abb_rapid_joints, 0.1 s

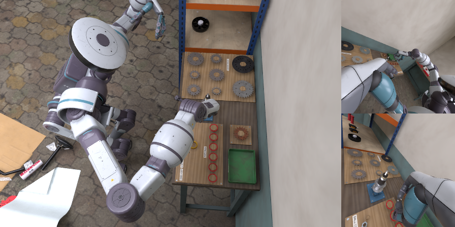R joints 147 55 -99 125 86 -57 31, 643 -89 968, 0 0 -100, 72 69 0, 1, tips 24 41 132, 27 71 135, 9 55 79. L joints 34 55 59 141 141 -87 73, 296 269 1151, -40 -86 -32, -91 35 20, 119, tips 21 14 152, 30 -130 154, 6 -130 154. Torso joints 275. Base. Camera 604 -826 2341, -9 47 -88, 99 14 -2
T_ROB_R: MoveAbsJ [146.7,55.2,-98.7,125.3,86.1,-57.2,31.0], vmax, fine, tool0;
T_ROB_R: g_MoveTo 1.3;
T_ROB_R: Set_thumb [24.1,41.3,132.5];
T_ROB_R: Set_index [27.1,71.1,134.9];
T_ROB_R: Set_middle [8.8,54.8,79.1];
T_ROB_L: MoveAbsJ [34.4,54.6,59.5,141.4,141.3,-87.3,73.1], vmax, fine, tool0;
T_ROB_L: g_MoveTo 119.0;
T_ROB_L: Set_thumb [21.4,13.6,151.9];
T_ROB_L: Set_index [29.9,-129.7,153.6];
T_ROB_L: Set_middle [5.8,-130.2,154.5];
Set_torso [275.1];
Set_base [0.0,0.0,0.0];

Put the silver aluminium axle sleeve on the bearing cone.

T_ROB_R: MoveAbsJ [147.7,49.2,-97.3,123.4,87.6,-57.1,32.9], vmax, fine, tool0;
T_ROB_R: g_MoveTo 0.0;
T_ROB_R: Set_thumb [25.2,48.1,129.7];
T_ROB_R: Set_index [28.4,64.4,131.5];
T_ROB_R: Set_middle [8.8,54.8,79.0];
T_ROB_L: MoveAbsJ [34.4,54.5,59.5,141.4,141.3,-87.3,73.1], vmax, fine, tool0;
T_ROB_L: Set_thumb [21.3,13.5,151.9];
T_ROB_L: Set_index [30.0,-129.6,153.6];
T_ROB_L: Set_middle [5.8,-130.1,154.5];
Set_base [0.0,0.1,0.0];
